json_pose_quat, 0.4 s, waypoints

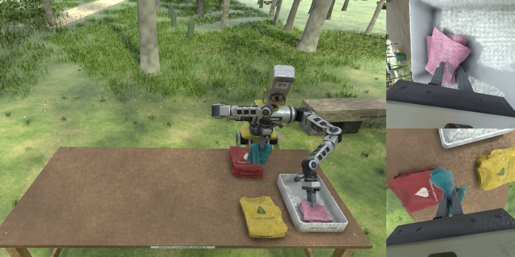R 428 -168 992, 17 -1 -99, 99 -2 17, 8. L 666 81 779, 68 -1 -73, -73 0 -68, 29. Base. Camera 1504 -596 1803, -84 3 -54, 2 100 2
{"right": {"position": [0.428, -0.168, 0.992], "rotation": [0.062, 0.710, 0.699, 0.057], "gripper": 0.008}, "left": {"position": [0.666, 0.081, 0.779], "rotation": [0.257, -0.656, 0.660, -0.260], "gripper": 0.029}, "base": [0.000, 0.000, 0.000]}

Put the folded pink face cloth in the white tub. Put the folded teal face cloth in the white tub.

{"right": {"rotation": [0.062, 0.712, 0.697, 0.057], "gripper": 0.005}, "left": {"position": [0.645, 0.081, 0.791], "rotation": [0.255, -0.657, 0.661, -0.258], "gripper": 0.034}}
